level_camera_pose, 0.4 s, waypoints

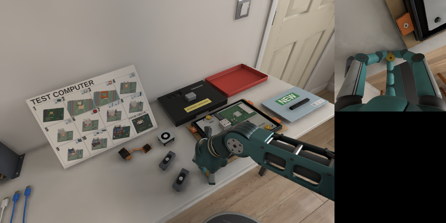R 74 544 268, 0 100 0, 83 0 -56, 19, tips 0 -17 152, 16 9 152, -16 9 152. Base. Camera 559, -9 67 74, 99 13 0
R519636317500600500583500444019t500500500i500500500m500500500 B500500500

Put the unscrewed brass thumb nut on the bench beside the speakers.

R519632317500600500582500443026t500496500i503502500m497502500
